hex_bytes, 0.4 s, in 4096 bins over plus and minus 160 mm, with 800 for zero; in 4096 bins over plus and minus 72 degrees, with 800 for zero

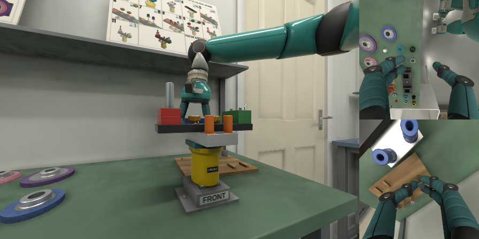R 38 36 366, -10 99 3, -94 -10 31, 4, tips 0 -11 145, 12 10 146, -12 10 146. L -264 -77 53, 1 100 1, 28 1 -96, 56, tips 0 37 146, 12 -36 147, -12 -36 147. Base. Head -18 0. Camera 159, 0 0 100, 100 0 0

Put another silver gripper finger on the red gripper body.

AFF9024137F28097A1FFF8008008008008008008008008008008008008008008008D9800800800800800800800800800800800800800800
